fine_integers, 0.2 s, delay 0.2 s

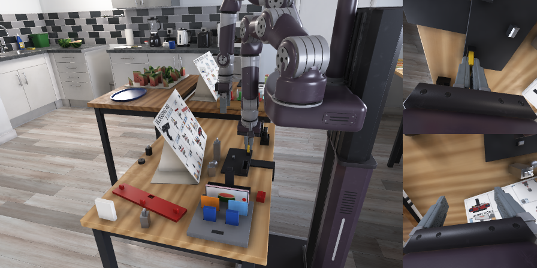R 336 -242 192, 0 0 -100, 0 100 0, 94. L 209 -136 52, 0 -21 -98, 100 0 0, 9. Base. Camera 124 898 607, 25 -86 -43, -96 -27 -3
33615,-24202,19223,-6,-31392,-28,9400,20895,-13647,5233,21129,21030,-2285,873,0,0,0

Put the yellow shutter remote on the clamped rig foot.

33603,-24173,19239,-1,-31404,-17,9400,20915,-13628,5180,21138,21041,-2286,3373,-5,4,1
